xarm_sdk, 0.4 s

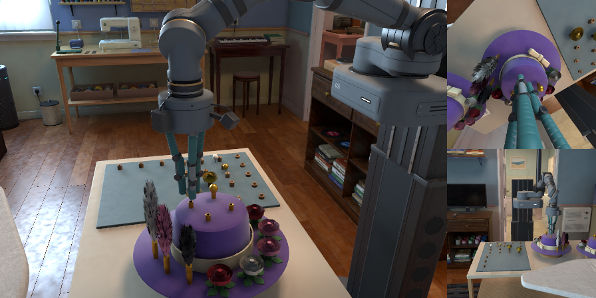R 575 178 956, -1 0 -100, 11 -99 0, 17. Camera 652 831 1336, -20 -89 -41, -98 22 0
arm.set_servo_cartesian([575.1, 177.8, 956.4, -179.8, 0.3, 6.1])
arm.set_gripper_position(112)

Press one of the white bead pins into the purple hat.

arm.set_servo_cartesian([574.8, 178.0, 938.7, -179.8, 0.2, 6.1])
arm.set_gripper_position(49)
